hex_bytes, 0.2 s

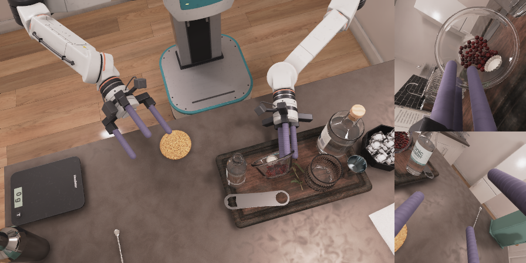R -182 772 337, 58 22 -78, 13 -98 -18, 116. L 184 876 326, -3 7 -100, -68 73 7, 22. Camera 967, -7 91 42, 100 8 0

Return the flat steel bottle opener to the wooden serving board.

7FA7FF7FC8008008000007F4801808800800800DCB
